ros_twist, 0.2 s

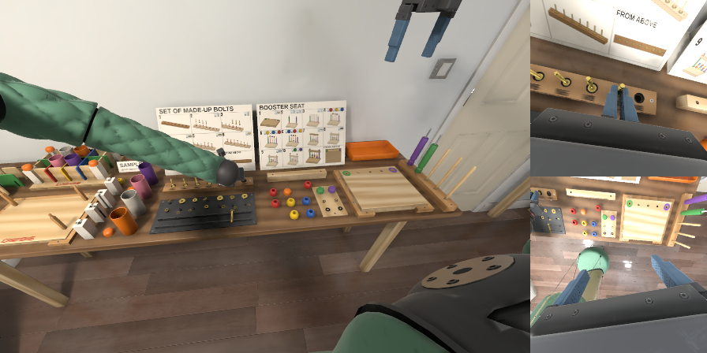R 490 -557 524, 0 0 -100, 0 -100 0, 110. L 777 -167 55, 68 -21 -71, -29 -96 1, 6. Base. Camera 137 -42 618, 69 -30 -66, -40 -92 0

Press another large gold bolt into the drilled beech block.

right_twist: {linear: {x: 0.003, y: 0.006, z: 0.001}, angular: {x: 0.00, y: 0.00, z: 0.00}}
right_gripper: {position: 0.110}
left_twist: {linear: {x: 0.007, y: -0.001, z: -0.005}, angular: {x: 0.02, y: -0.01, z: -0.02}}
left_gripper: {position: 0.000}
cmd_vel: {linear: {x: 0.000, y: 0.000}, angular: {z: 0.00}}
